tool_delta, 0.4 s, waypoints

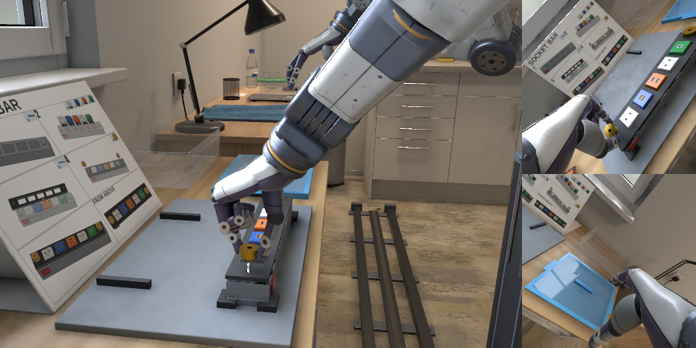R 133 132 1226, 0 100 0, -99 0 14, 96, tips 15 -12 123, 21 106 124, 4 106 125, -13 107 122, -28 104 102. L -14 278 596, -1 100 -2, 87 0 -49, 11, tips 15 -28 124, 16 -63 125, 6 -45 63, -10 -43 56, -22 -42 51. Base. Camera 368, 0 28 96, 100 0 0

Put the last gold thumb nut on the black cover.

R500500500 L500500512500500500489t501488497i502512496m500500501r500500500l501501501 B500500499
